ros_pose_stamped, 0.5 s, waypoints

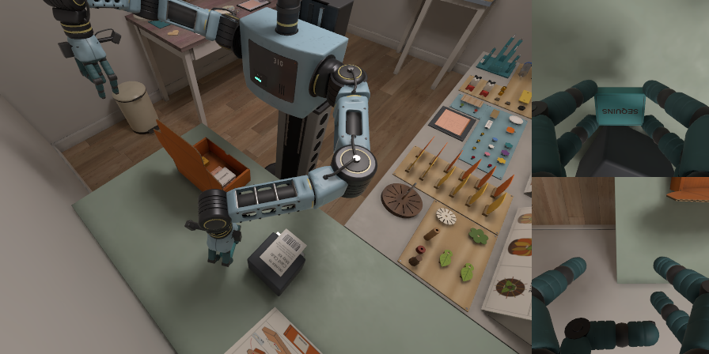R 523 -280 331, 14 0 -99, -1 100 0, 58, tips 19 -37 131, 19 37 131, -19 37 131, -19 20 93. L 557 237 71, 1 1 -100, -87 -50 -1, 38, tips 19 27 130, 19 -28 131, -19 -28 131, -19 28 131. Base. Camera 666 482 752, -43 -40 -81, -68 73 0
right_pose: {position: {x: 0.5230, y: -0.2804, z: 0.3311}, orientation: {x: -0.004, y: 0.998, z: 0.000, w: 0.069}}
right_gripper: {position: 0.0578}
right_thumb: {thumb_x: 0.0186, thumb_y: -0.0373, thumb_z: 0.1313}
right_index: {index_x: 0.0186, index_y: 0.0367, index_z: 0.1310}
right_middle: {middle_x: -0.0186, middle_y: 0.0372, middle_z: 0.1310}
right_ring: {ring_x: -0.0186, ring_y: 0.0199, ring_z: 0.0933}
left_pose: {position: {x: 0.5566, y: 0.2369, z: 0.0714}, orientation: {x: -0.866, y: 0.500, z: -0.002, w: 0.005}}
left_gripper: {position: 0.0383}
left_thumb: {thumb_x: 0.0188, thumb_y: 0.0269, thumb_z: 0.1305}
left_index: {index_x: 0.0186, index_y: -0.0276, index_z: 0.1307}
left_middle: {middle_x: -0.0186, middle_y: -0.0280, middle_z: 0.1307}
left_ring: {ring_x: -0.0186, ring_y: 0.0279, ring_z: 0.1307}
base: {forward: 0.0000, left: 0.0000, turn_left: 0.000}

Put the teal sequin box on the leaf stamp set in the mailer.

right_pose: {position: {x: 0.5234, y: -0.2803, z: 0.3309}, orientation: {x: -0.004, y: 0.998, z: 0.000, w: 0.069}}
right_thumb: {thumb_x: 0.0186, thumb_y: -0.0375, thumb_z: 0.1312}
right_index: {index_x: 0.0186, index_y: 0.0367, index_z: 0.1311}
right_middle: {middle_x: -0.0186, middle_y: 0.0371, middle_z: 0.1311}
right_ring: {ring_x: -0.0186, ring_y: 0.0200, ring_z: 0.0933}
left_pose: {position: {x: 0.5466, y: 0.2322, z: 0.1169}, orientation: {x: -0.864, y: 0.504, z: 0.000, w: 0.004}}
left_gripper: {position: 0.0238}
left_thumb: {thumb_x: 0.0187, thumb_y: 0.0177, thumb_z: 0.1282}
left_index: {index_x: 0.0186, index_y: -0.0126, index_z: 0.1268}
left_middle: {middle_x: -0.0186, middle_y: -0.0127, middle_z: 0.1263}
left_ring: {ring_x: -0.0186, ring_y: 0.0125, ring_z: 0.1263}
base: {forward: -0.0002, left: -0.0002, turn_left: 0.000}
